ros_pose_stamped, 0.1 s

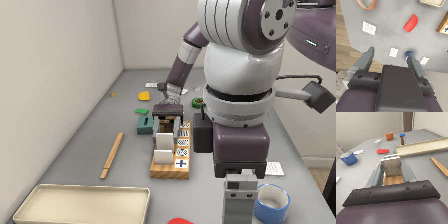R 492 64 75, 1 98 -22, 100 -1 1, 49. L 360 399 230, 0 0 -100, 0 -100 0, 94. Base. Camera 402 628 484, 12 -86 -49, -99 -10 -6
right_pose: {position: {x: 0.4921, y: 0.0640, z: 0.0749}, orientation: {x: -0.551, y: -0.552, z: -0.448, w: 0.438}}
right_gripper: {position: 0.0487}
left_pose: {position: {x: 0.3597, y: 0.3991, z: 0.2299}, orientation: {x: 1.000, y: 0.000, z: -0.001, w: 0.001}}
left_gripper: {position: 0.0940}
base: {forward: 0.0000, left: 0.0000, turn_left: 0.000}

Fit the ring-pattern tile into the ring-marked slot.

right_pose: {position: {x: 0.4919, y: 0.0641, z: 0.0685}, orientation: {x: -0.551, y: -0.552, z: -0.448, w: 0.437}}
right_gripper: {position: 0.0389}
left_pose: {position: {x: 0.3596, y: 0.3992, z: 0.2298}, orientation: {x: 1.000, y: 0.000, z: -0.001, w: 0.001}}
base: {forward: 0.0001, left: 0.0000, turn_left: 0.000}
